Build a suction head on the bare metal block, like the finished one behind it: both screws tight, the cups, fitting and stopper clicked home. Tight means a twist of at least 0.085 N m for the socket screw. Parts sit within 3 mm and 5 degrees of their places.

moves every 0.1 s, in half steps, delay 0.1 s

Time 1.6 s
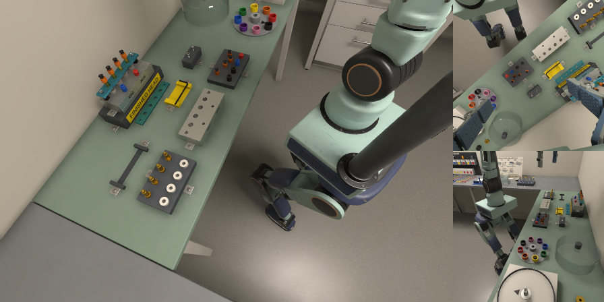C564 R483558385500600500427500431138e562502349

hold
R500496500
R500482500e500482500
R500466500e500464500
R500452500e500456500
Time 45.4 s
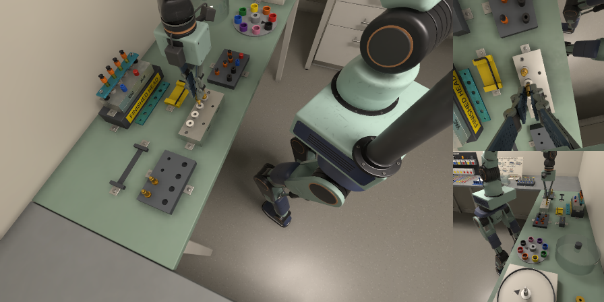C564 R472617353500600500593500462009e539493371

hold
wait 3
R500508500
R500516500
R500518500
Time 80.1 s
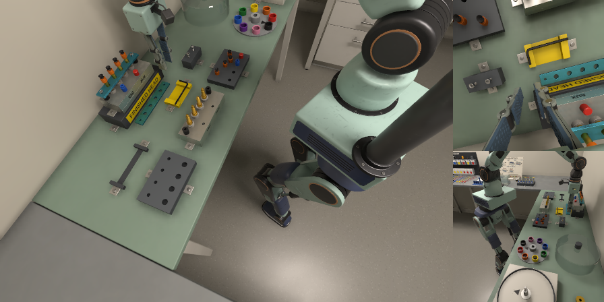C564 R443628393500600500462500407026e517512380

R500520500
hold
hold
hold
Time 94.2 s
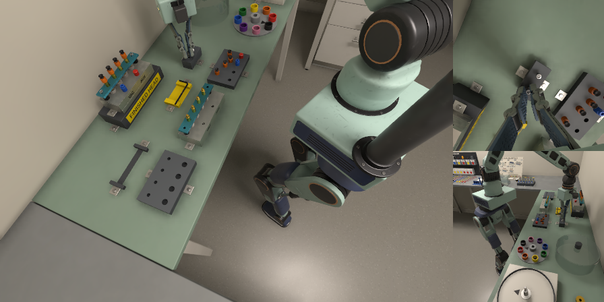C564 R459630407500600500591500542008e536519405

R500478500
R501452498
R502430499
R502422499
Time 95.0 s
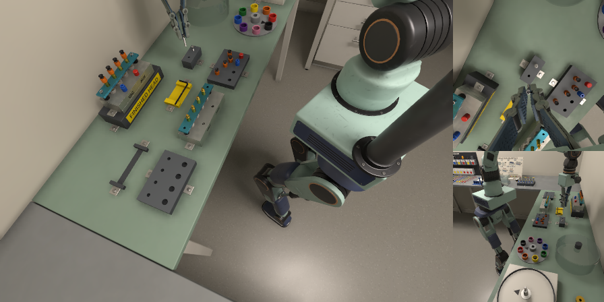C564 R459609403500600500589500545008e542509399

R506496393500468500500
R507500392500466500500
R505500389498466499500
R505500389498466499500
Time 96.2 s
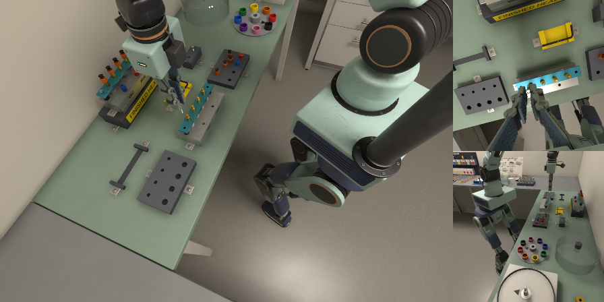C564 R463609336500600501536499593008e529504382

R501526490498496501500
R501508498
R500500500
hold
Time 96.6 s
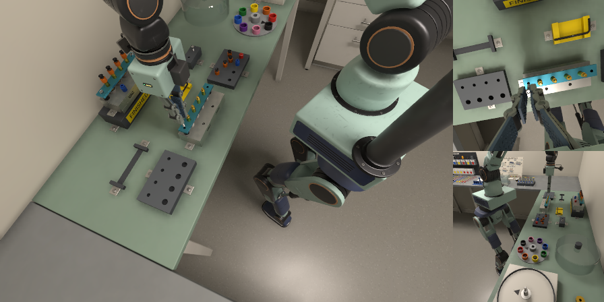C564 R464614332500600500532500595008e525506381

hold
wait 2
R499508502
R499514502
R499516502
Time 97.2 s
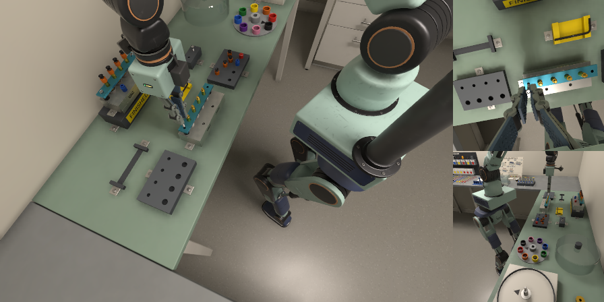C564 R464615332500600500532500595008e525506381

R500516500
hold
hold
hold
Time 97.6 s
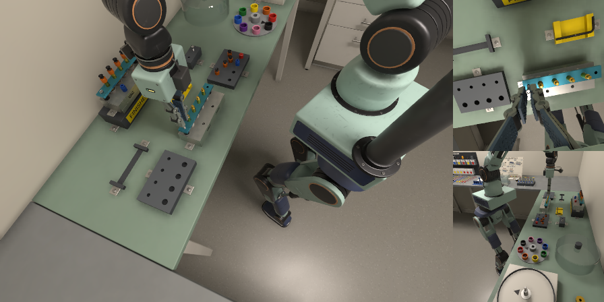C564 R463618332500600500532500595008e524507381

R498518499e488512505
R498536499e479520506
R499536502
R500522500
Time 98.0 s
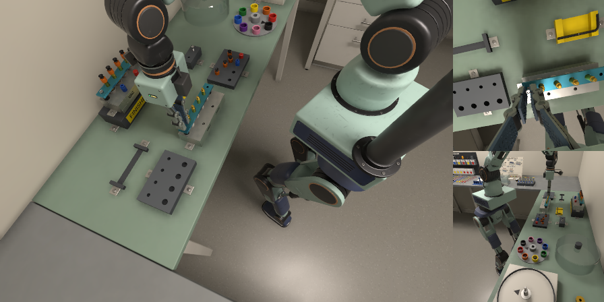C564 R463623332500600500532500595008e521509382

R500510500
R500504500
hold
hold
R500502500500546500500
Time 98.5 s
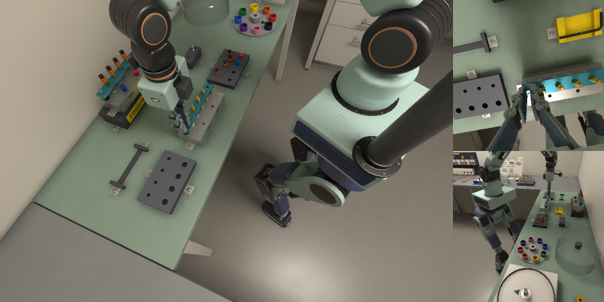C564 R463624332500600500532500595008e520510382

R500502500500592500500
R500502500500612500500
R500502500498612499500
R500502500498612499500
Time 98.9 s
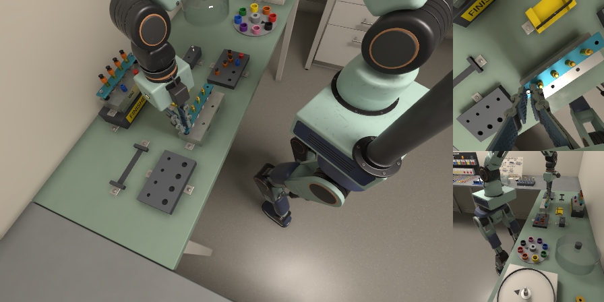C564 R463624332500600500576500565008e522506376

R501502498500612500500
R501502498500612500500
R501502498500612500500
R501502498500610500500
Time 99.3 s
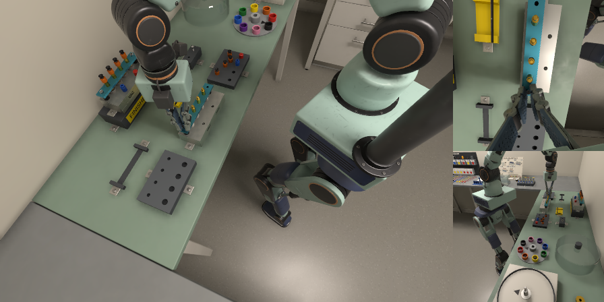C564 R463624332500600500599500486008e523500367

R501500498498612499500
R501500498498612499500e505490470
R501500498500612500500
R501500498500610500500
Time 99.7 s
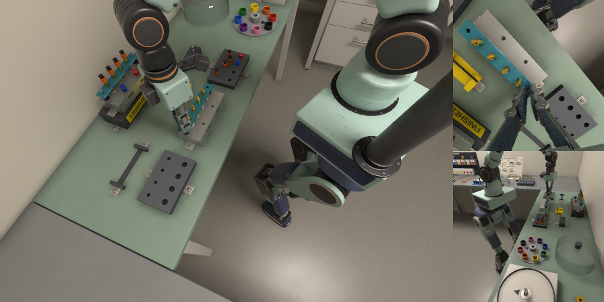C564 R463624332500600500556500417008e525497359

R501500498498612499500
R501500498498612499500
R501500498500610500500
R501500498500610500500
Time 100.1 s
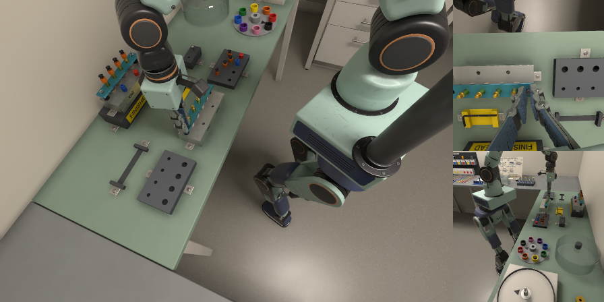C564 R463624332500600500476500403008e526495352

R501500498498612499500
R501498498498612499500
R501498498500612500500
R501498498500612500500
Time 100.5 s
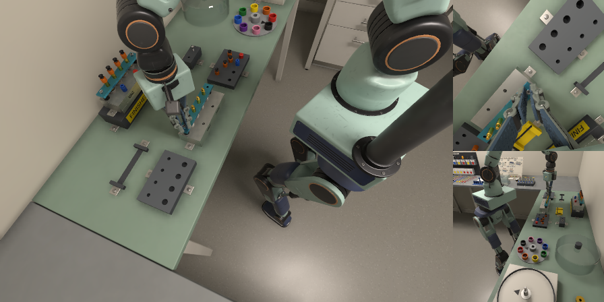C564 R463624332500600500412500452008e526494345

R501498498500612500500
R501498498500612500500
R502498499498610499500
R502498499498612499500
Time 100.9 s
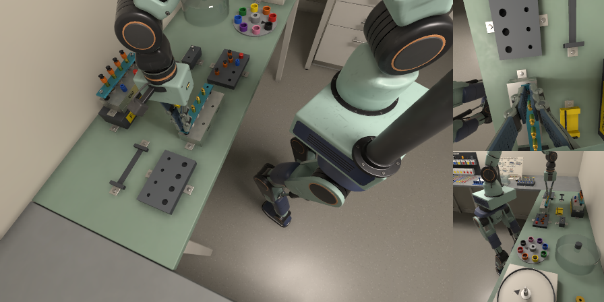C564 R463624332500600500406500533008e527494339

R503498497500604500510
R503498497500566500505
R502498499500524500500
hold
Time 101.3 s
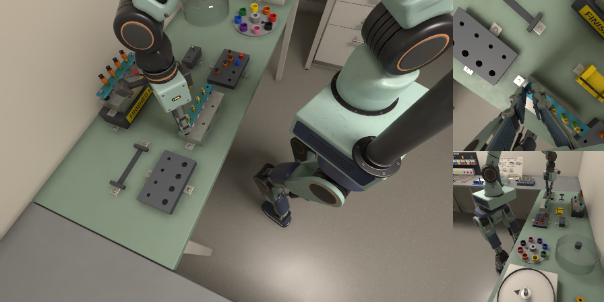C564 R463624331500600500449500586017e528494334

hold
hold
R500476500
R500454500500492500500
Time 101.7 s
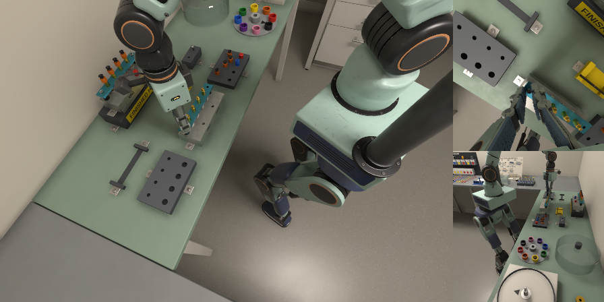C564 R464624332500600500451500587014e528494334

R500464500500452500500
R498490499500410500500
R498502501500392500500e496500528
R500500500500390500500
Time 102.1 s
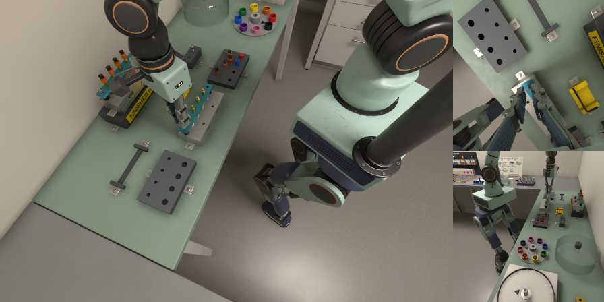C564 R463618332500600500418500557013e531492336

R502500501502390501500
R500500500502388501500
R500500500500388500500
R499500502500388500500
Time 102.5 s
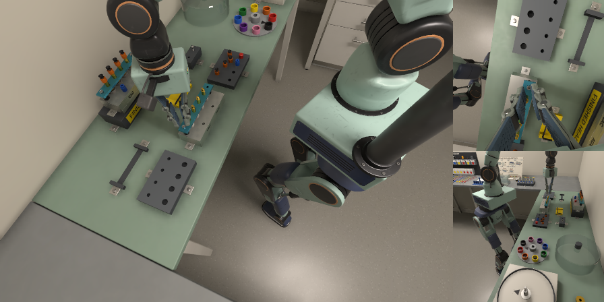C564 R463618332500600500402500478013e531492342

R499500502500388500500
R500500500500388500500
R500500500500390500500
R500500500502390501500
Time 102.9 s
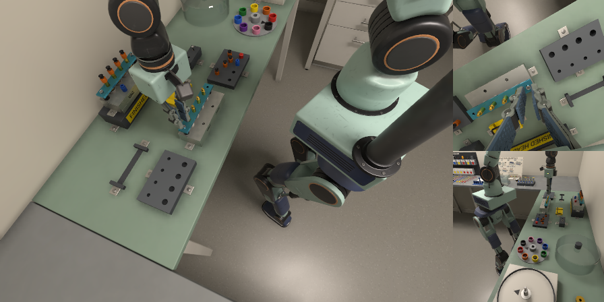C564 R463618332500600500451500413013e530492347

R500500500502388501500
R500500500500388500500
R500502500501388498500e494510536
R500502500500388500500
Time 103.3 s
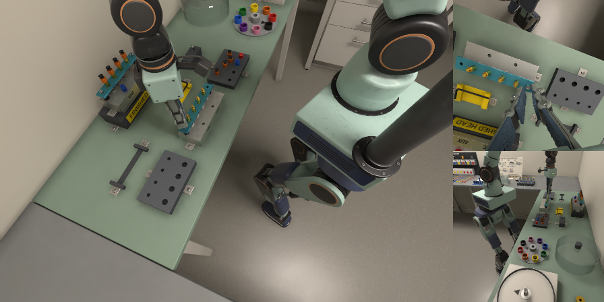C564 R464618332500600500532500405014e530493352

R500500500500388500500
R500500500502390501500
R500500500502388501500
R500500500500388500500
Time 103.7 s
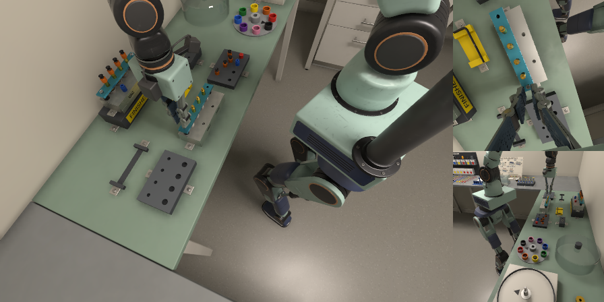C564 R463618332500600500592500460014e528495359

R499500502500388500500
R499500502500390500500
R500500500502390501500
R500500500502388501500
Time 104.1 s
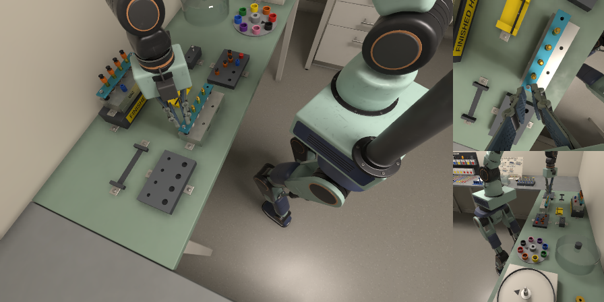C564 R464618332500600500591500542013e527498367

R500500500500388500500e488528549
R500504500500396500500
R499518502500436500500
R501532498
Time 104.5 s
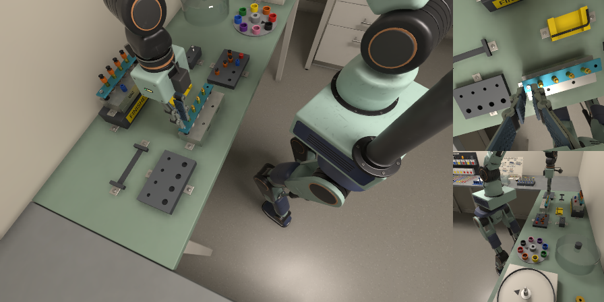C564 R463618332500600500535500594014e525503376

R501532498500496500500
R500520500500500500486
R502508501
hold
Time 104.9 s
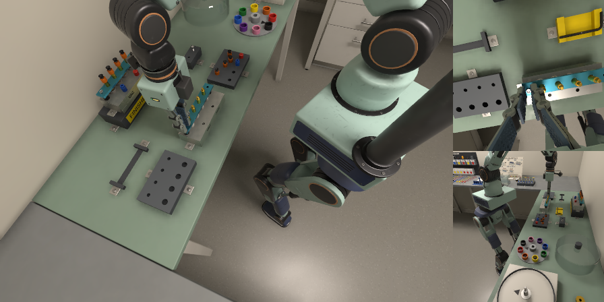C564 R464624332500600500531500595009e522506377

R500502500
hold
hold
hold
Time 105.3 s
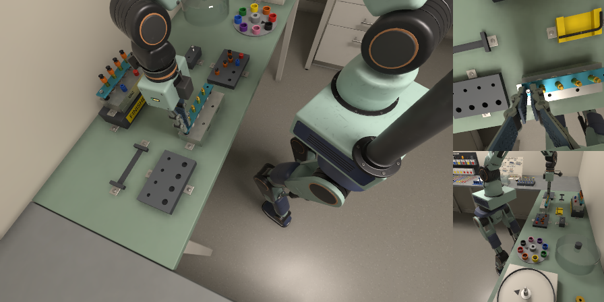C564 R464624332500600500532500595008e522506377

hold
R500502500500546500500
R500502500500594500500
R500502500500612500500
R500502500500612500500
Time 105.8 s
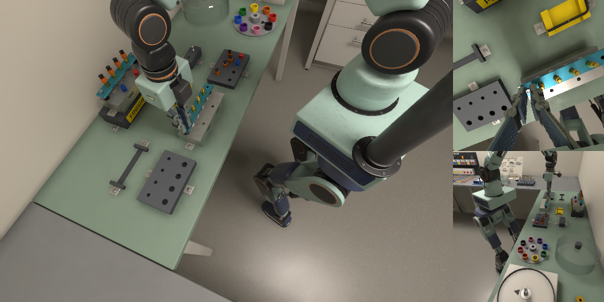C564 R464624332500600500561500579008e522504374

R500502500500610500500
R500502500500610500500
R502502501498612499500
R502502501498612499500
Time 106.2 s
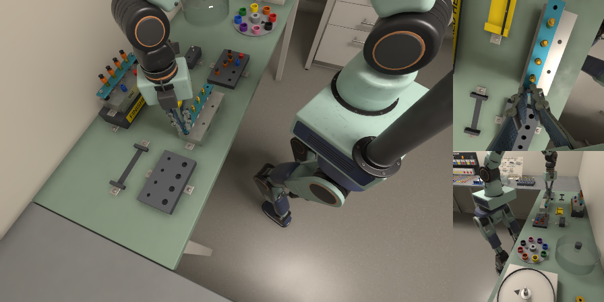C564 R463624332500600500600500507008e524499364

R502502501500612500500
R502502501501612498500
R502502501501612498500
R502500501500610500500
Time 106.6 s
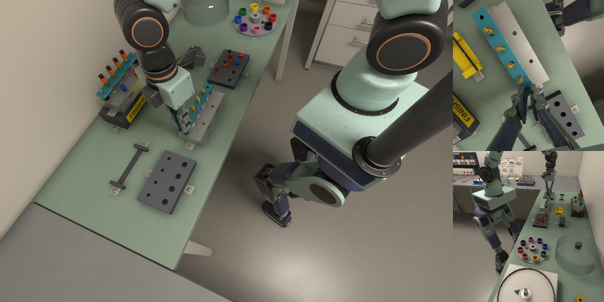C564 R463624332500600500572500431008e525496357

R502500501498610499500
R502500501498610499500
R502500501501612498500
R502500499501612498500
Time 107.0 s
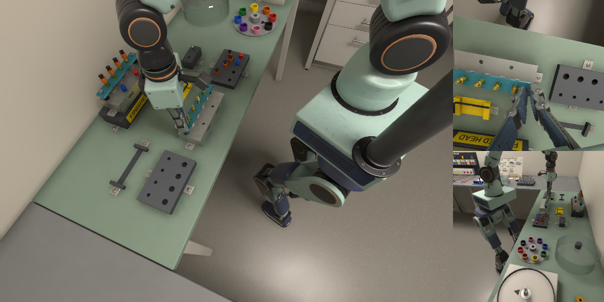C564 R463624332499600500497500400008e526495350

R502500499498610499500
R502500499498610499500
R502500499500612500500
R502500499501612498500
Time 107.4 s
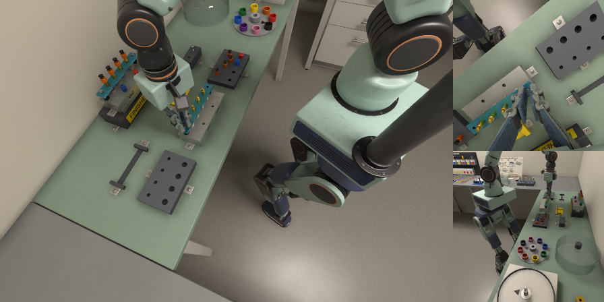C564 R463624332500600500424499435008e527494344

R502502499500610500500
R502500499498612499500
R502500501498612499500
R500502500500612500500
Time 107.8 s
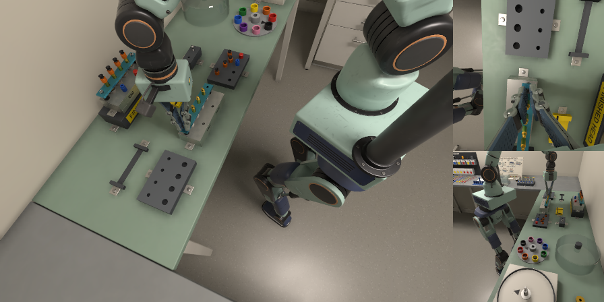C564 R463624332500600500401500513007e527494338

R500502500501610498500
R500500500500604500510
R500500500500564500506
R501502498500522500500
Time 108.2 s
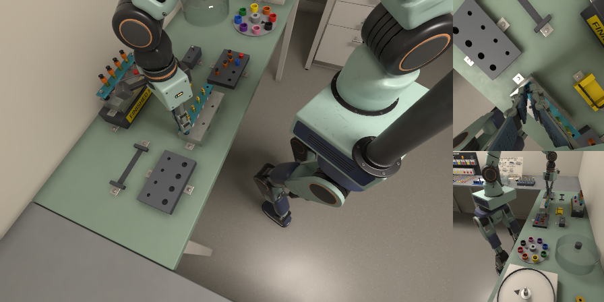C564 R463624332500600500442500582010e528494332

hold
hold
hold
R499476502
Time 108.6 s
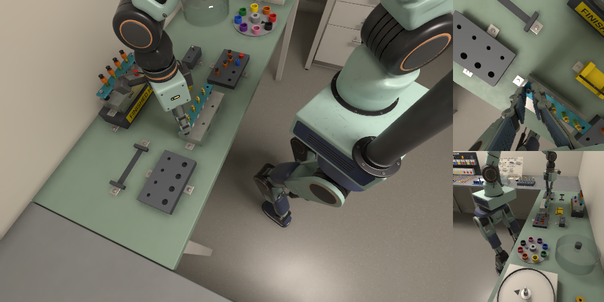C564 R463624332500600500451500587014e528494331

R499456502500492500500
R500464500500454500500
R501488498500412500500
R500500500502392501500
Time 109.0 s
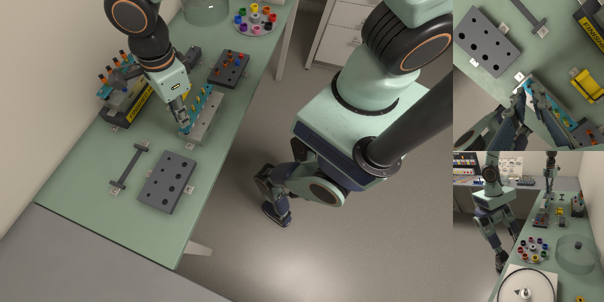C564 R463618332500600500431500573014e531492333

R500500500502390501500
R500500500500390500500
R500500500500390500500
R500500500500388500500
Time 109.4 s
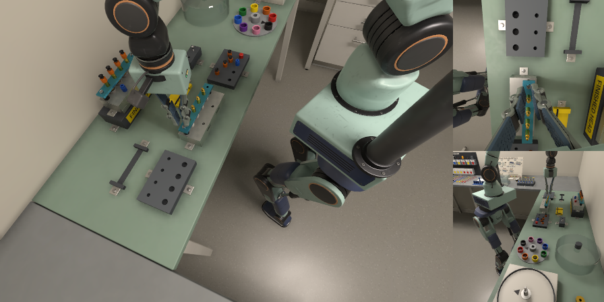C564 R463618332500600500400500499014e531492337

R500500500500386500500
R500502500500388500500
R500500500502388501500
R500500500502390501500e495502530
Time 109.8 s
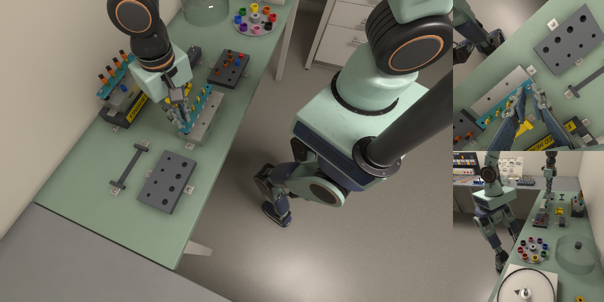C564 R463618332500600500434500425014e531492342

R500500500501390498500
R499500502501388498500
R500500500500386500500
R501500498500388500500
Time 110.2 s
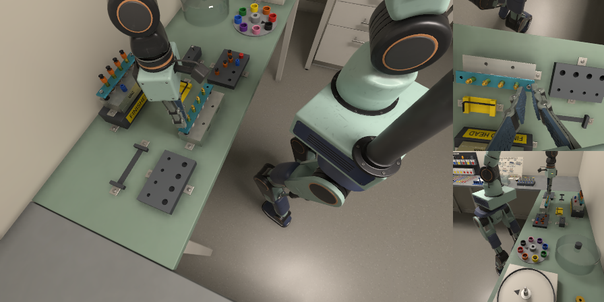C564 R463618332500600500512500401014e530492348

R500502500500390500500
R500500500500390500500
R500500500500388500500
R500500500500388500500
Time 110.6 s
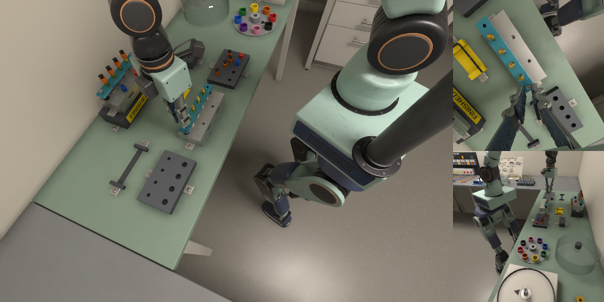C564 R464618332500600500582500442014e529493354

R500500500500388500500
R500500500500388500500
R500500500502388501500
R500500500500390500500
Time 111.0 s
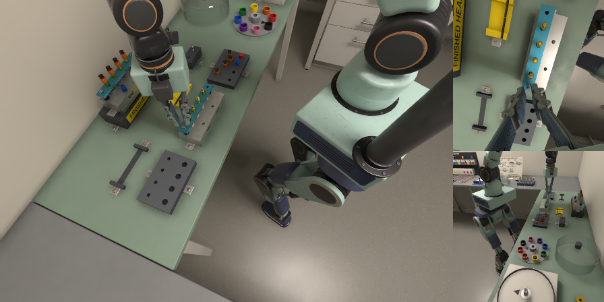C564 R464618332500600500597500523014e528495361

R501500498500390500500
R500502500500388500500
R500504500500394500500
R500518500500436500500
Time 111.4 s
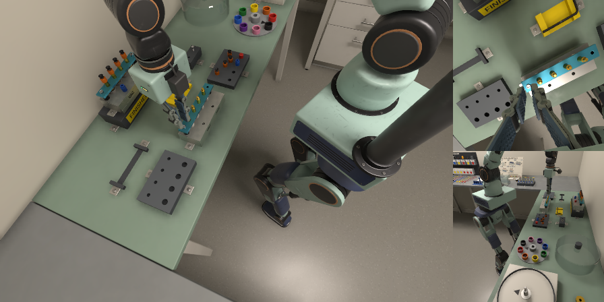C564 R464618332500600500549500587014e526499369

R500532500500478500500
R501532498
R500522500500500500486
hold
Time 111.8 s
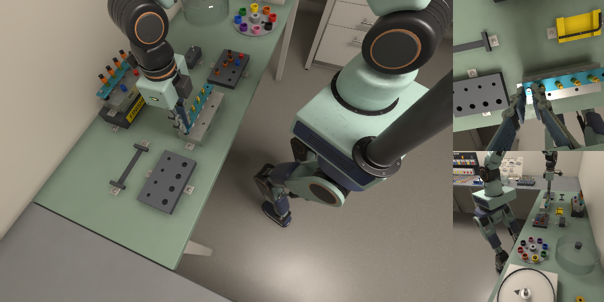C564 R464624332501600500531500595014e523502372

R500502500
hold
hold
hold
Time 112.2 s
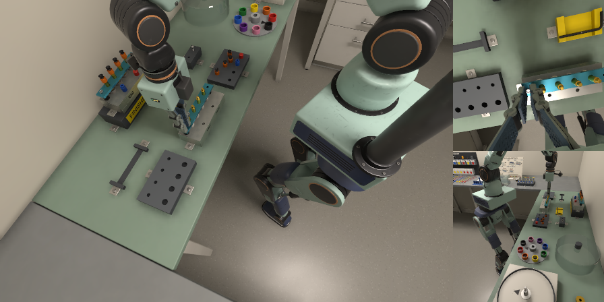C564 R464624332501600500531500595008e522503372

hold
hold
R500500500499548502500
R500500500499594502500
R500500500500610500500
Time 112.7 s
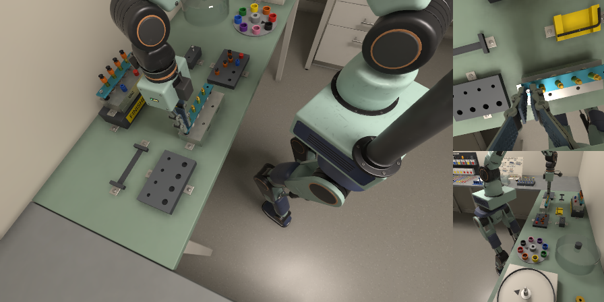C564 R464624332500600500544500590007e523502371

R500500500500610500500
R500500500500610500500
R499500502500612500500
R501500502500612500500
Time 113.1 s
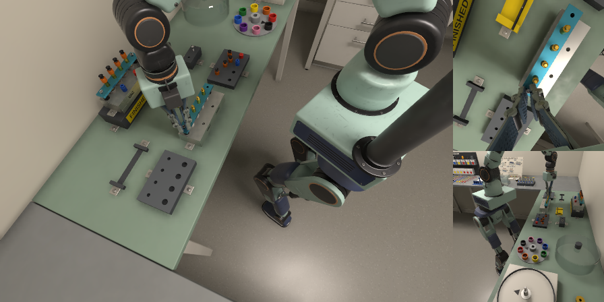C564 R463624332500600500596500528007e524498362

R501500502498610499500
R501500502498610499500
R502500501501612498500
R502500501501612498500
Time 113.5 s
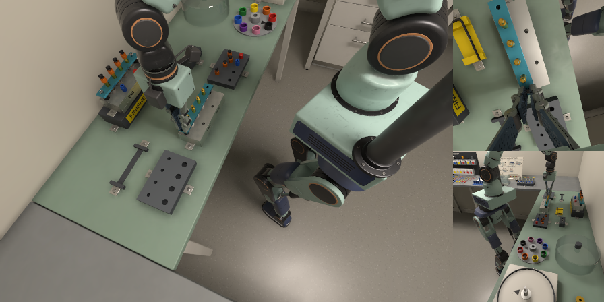C564 R463624332499600499585500448007e525496355

R502500501501612498500
R504500501500610500500
R504500501500610500500
R504500501498610499500
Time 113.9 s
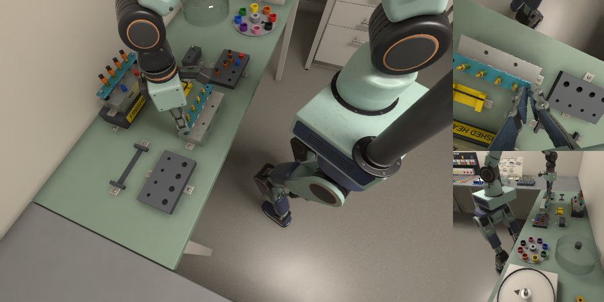C564 R463624332499600500517500402007e526494348

R502500499499610498500
R502500499499610498500
R502500499501612498500
R502500499500612500500
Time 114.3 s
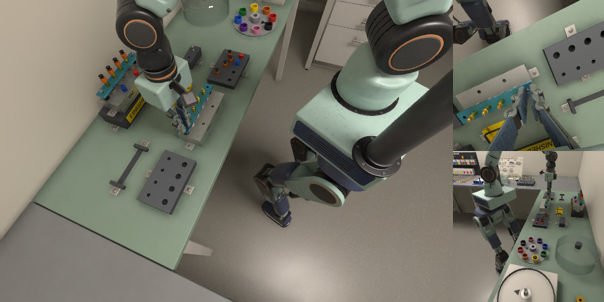C564 R463624332500600500439500421007e527494342

R502500499500610500500
R502500499498612499500
R501500498498612499500
R501500498500610500500
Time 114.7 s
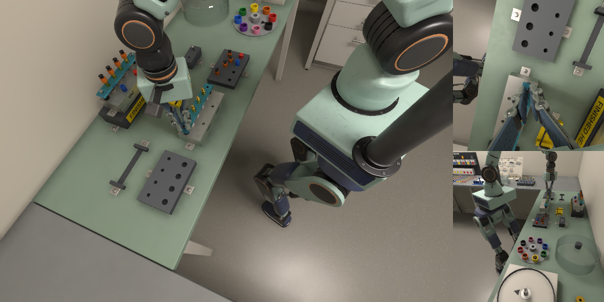C564 R463624332500600500400500493007e527494336

R501500498500610500500
R501500498500612500500
R501500498500604500510
R498500499500566500506
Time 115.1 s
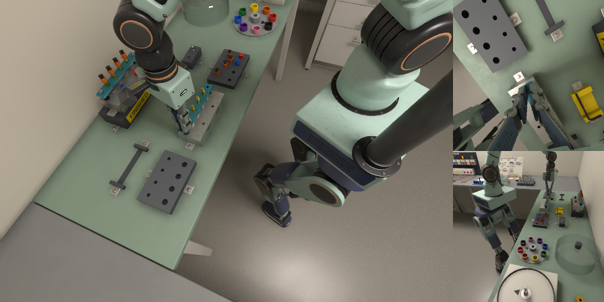C564 R463624332500600500428500569007e528494330

R498500499
hold
R500500500500500500500
hold
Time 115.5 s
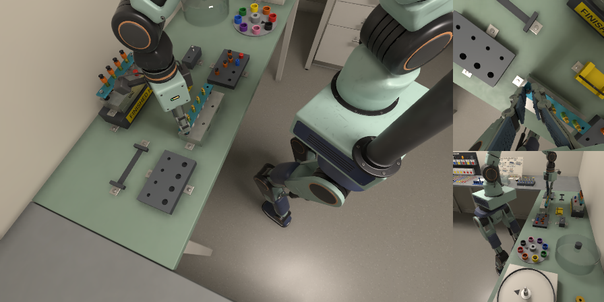C564 R463624332500600500451500587014e528494328

hold
R500476500
R502454501500492500500
R502462501500452500500
R500488500500412500500
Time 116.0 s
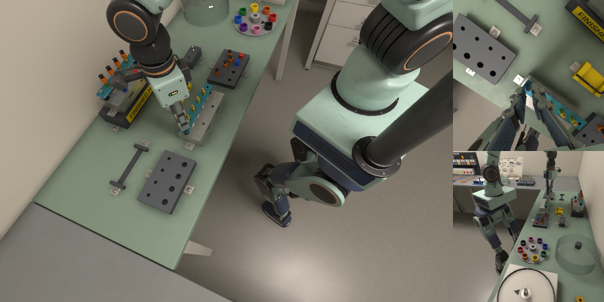C564 R463619332500600500449500586014e531492329

R498500499500392500500
R500500500500388500500
R500500500500388500500
R500502500500390500500
